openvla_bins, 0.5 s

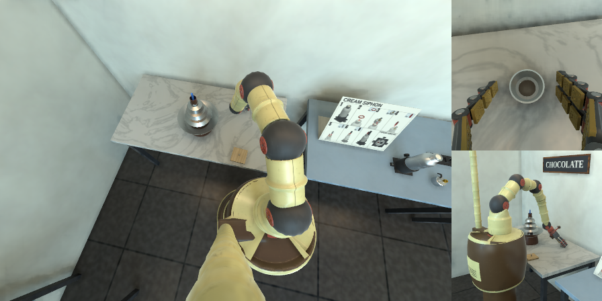R 115 -339 1233, 19 -30 93, 95 28 -11, 98. Camera 1067, 0 -36 -93

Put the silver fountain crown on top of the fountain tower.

128 128 128 127 128 128 69
